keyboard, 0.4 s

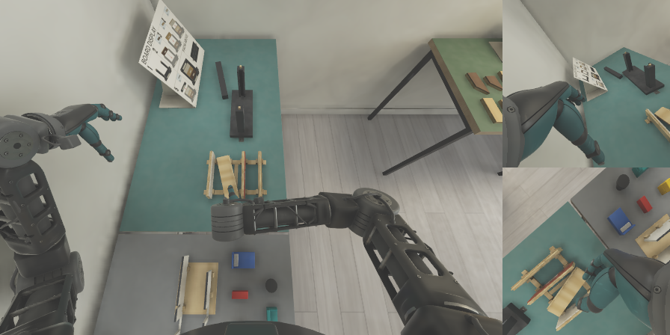R -64 620 148, -21 56 81, 13 83 -54, 38, tips 15 20 124, 21 73 125, 4 73 126, -12 74 122. L -359 420 253, 5 100 6, 10 5 -99, 96, tips 15 12 123, 21 -106 124, 4 -106 125, -13 -107 122. Base. Camera 790, 0 93 37, 100 0 0

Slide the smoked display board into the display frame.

R> f10
